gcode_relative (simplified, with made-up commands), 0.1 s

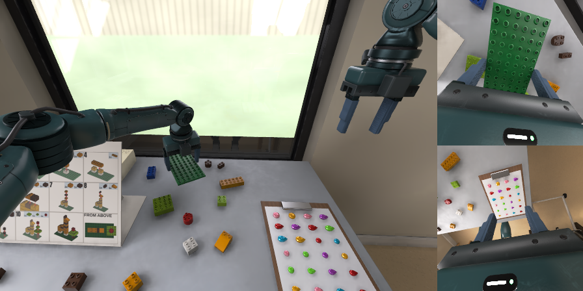R 486 -290 1088, 0 0 -100, 0 -100 0, 60. L 632 155 868, 18 10 -98, 50 -86 0, 95. Base. Camera 119 4 1255, 85 4 -52, 4 -100 0

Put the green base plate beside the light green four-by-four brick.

T2 G91 G1 X1.4 Y-1.5 Z-17.6 A0.0 B0.0 C0.0 S85.1
